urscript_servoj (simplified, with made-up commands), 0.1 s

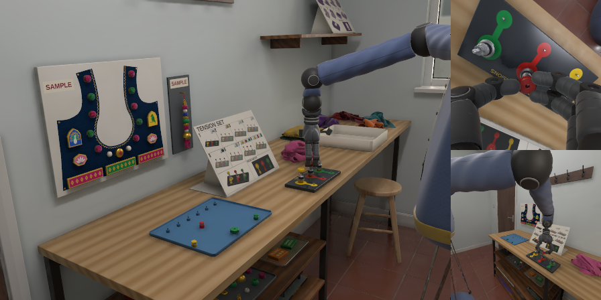R joints 99 63 -117 95 -71 2 -1, 730 -551 67, 0 0 -100, -55 84 0, 14, tips 0 -20 158, 15 17 160, -15 16 160. Torso joints 728. Camera 3 915 581, 61 -75 -26, -78 -62 -4
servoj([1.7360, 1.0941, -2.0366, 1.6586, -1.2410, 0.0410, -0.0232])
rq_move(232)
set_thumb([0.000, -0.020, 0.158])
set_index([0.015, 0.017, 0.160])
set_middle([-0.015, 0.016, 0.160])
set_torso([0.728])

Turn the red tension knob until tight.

servoj([1.6858, 1.0970, -1.9862, 1.6467, -1.2585, 0.0213, 0.3754])
rq_move(255)
set_thumb([0.000, -0.008, 0.152])
set_index([0.015, 0.007, 0.155])
set_middle([-0.015, 0.007, 0.155])
set_torso([0.738])
